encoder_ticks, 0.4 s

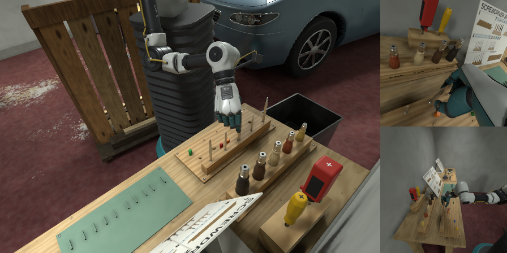R joints 10 20 96 -10 -81 69, 483 -421 110, 19 9 -98, 42 -91 0, 12, tips 15 28 125, 15 66 126, 7 44 74, -10 40 66, -22 39 59. Torso joints 432. Base. Camera 654 -923 598, -43 60 -68, 85 51 -9
2166,2274,3142,1940,1126,2836,12,15,28,125,15,66,126,7,44,74,-10,40,66,-22,39,59,432,0,0,2048

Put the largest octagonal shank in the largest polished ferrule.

2168,2262,3113,1927,1154,2840,0,15,37,125,17,56,126,7,44,74,-10,40,65,-21,39,59,432,0,0,2048
